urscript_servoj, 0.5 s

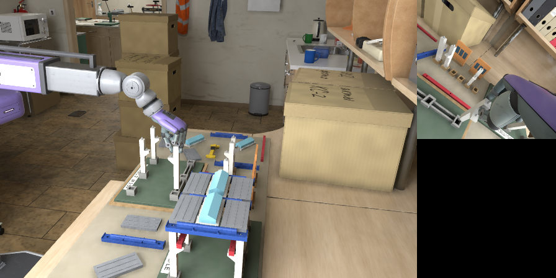R joints -10 87 136 -2 -50 3, 767 133 209, 0 0 -100, 99 13 0, 0, tips 15 37 121, 16 62 122, 7 33 70, -8 29 64, -17 31 56. Torso joints 694. Base. Camera 1170 -822 673, -27 88 -38, 95 30 2
servoj([-0.1686, 1.5141, 0.136, -0.0325, -0.8641, 0.0515])
rq_move(255)
set_thumb([0.015, 0.037, 0.121])
set_index([0.016, 0.062, 0.122])
set_middle([0.007, 0.033, 0.070])
set_ring([-0.008, 0.029, 0.064])
set_little([-0.017, 0.031, 0.056])
set_torso([0.694])
set_base([0.000, 0.000, 0.0000])

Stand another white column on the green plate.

servoj([-0.1682, 1.4967, 0.130, -0.0307, -0.8529, 0.0511])
set_thumb([0.017, 0.051, 0.115])
set_index([0.018, 0.047, 0.118])
set_middle([0.007, 0.032, 0.070])
set_ring([-0.008, 0.029, 0.063])
set_little([-0.016, 0.031, 0.057])
set_base([0.000, 0.000, -0.0001])
